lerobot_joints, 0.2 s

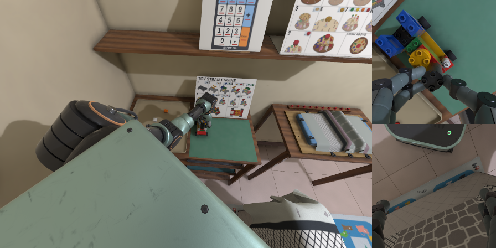R joints -29 11 64 16 -36 -23, 102 -332 687, 0 0 -100, 97 26 0, 126, tips 0 -75 146, 12 74 147, -12 74 147. L joints 28 9 56 5 -83 82, 552 324 919, 1 4 -100, -5 -100 -4, 21, tips 0 19 144, 12 -20 146, -12 -19 146. Torso joints 935. Base. Head 44 56. Camera 100 48 1685, 41 39 -83, 69 -72 0
{"right_j1.pos": -28.9, "right_j2.pos": 11.0, "right_j3.pos": 63.9, "right_j4.pos": 16.2, "right_j5.pos": -35.6, "right_j6.pos": -22.8, "right_grip.pos": 100, "right_thumb_x.pos": 0.0, "right_thumb_y.pos": -75.0, "right_thumb_z.pos": 145.6, "right_index_x.pos": 11.5, "right_index_y.pos": 73.7, "right_index_z.pos": 146.7, "right_middle_x.pos": -11.5, "right_middle_y.pos": 73.7, "right_middle_z.pos": 146.7, "left_j1.pos": 27.5, "left_j2.pos": 8.6, "left_j3.pos": 55.7, "left_j4.pos": 5.4, "left_j5.pos": -83.1, "left_j6.pos": 82.3, "left_grip.pos": 17, "left_thumb_x.pos": 0.0, "left_thumb_y.pos": 19.2, "left_thumb_z.pos": 143.9, "left_index_x.pos": 11.5, "left_index_y.pos": -19.7, "left_index_z.pos": 146.1, "left_middle_x.pos": -11.5, "left_middle_y.pos": -19.0, "left_middle_z.pos": 146.1, "t1.pos": 935.2, "forward.pos": 0.0, "left.pos": 0.0, "turn_left.pos": 0.0, "pan.pos": 43.9, "tilt.pos": 55.9}

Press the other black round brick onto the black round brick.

{"right_j1.pos": -29.0, "right_j2.pos": 11.0, "right_j3.pos": 64.2, "right_j4.pos": 16.1, "right_j5.pos": -35.8, "right_j6.pos": -22.7, "right_grip.pos": 100, "right_thumb_x.pos": 0.0, "right_thumb_y.pos": -74.9, "right_thumb_z.pos": 145.6, "right_index_x.pos": 11.5, "right_index_y.pos": 73.6, "right_index_z.pos": 146.8, "right_middle_x.pos": -11.5, "right_middle_y.pos": 73.6, "right_middle_z.pos": 146.8, "left_j1.pos": 27.0, "left_j2.pos": 8.6, "left_j3.pos": 56.7, "left_j4.pos": 5.4, "left_j5.pos": -83.6, "left_j6.pos": 82.4, "left_grip.pos": 7, "left_thumb_x.pos": 0.0, "left_thumb_y.pos": 20.2, "left_thumb_z.pos": 143.8, "left_index_x.pos": 11.5, "left_index_y.pos": -18.7, "left_index_z.pos": 146.1, "left_middle_x.pos": -11.5, "left_middle_y.pos": -18.0, "left_middle_z.pos": 146.1, "t1.pos": 934.7, "forward.pos": 0.1, "left.pos": 0.1, "turn_left.pos": 0.0, "pan.pos": 43.7, "tilt.pos": 55.9}
